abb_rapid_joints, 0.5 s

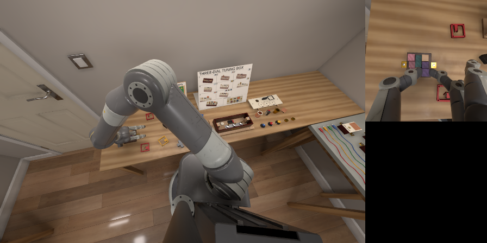R joints -55 45 29 104 125 -55 37, 289 549 92, 42 8 -90, 28 -96 5, 13, tips 0 -21 175, 30 104 173, 0 16 177, -30 95 176. Torso joints 790. Base. Camera 6 163 841, 48 4 -87, 9 -100 0
MoveAbsJ [-55.0,45.0,29.3,104.5,125.5,-54.6,37.5], vmax, fine, tool0;
g_MoveTo 13.3;
Set_thumb [0.0,-20.8,174.9];
Set_index [30.3,104.1,172.8];
Set_middle [0.0,15.8,177.0];
Set_ring [-30.3,95.0,176.2];
Set_torso [790.1];
Set_base [0.0,0.0,0.0];

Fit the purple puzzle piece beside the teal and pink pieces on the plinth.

MoveAbsJ [-55.7,46.5,28.3,104.2,123.2,-53.2,39.0], vmax, fine, tool0;
g_MoveTo 0.0;
Set_thumb [0.0,-10.6,171.1];
Set_index [30.3,107.5,170.5];
Set_middle [0.0,0.0,170.3];
Set_ring [-30.3,94.9,176.3];
Set_base [0.2,0.0,0.0];
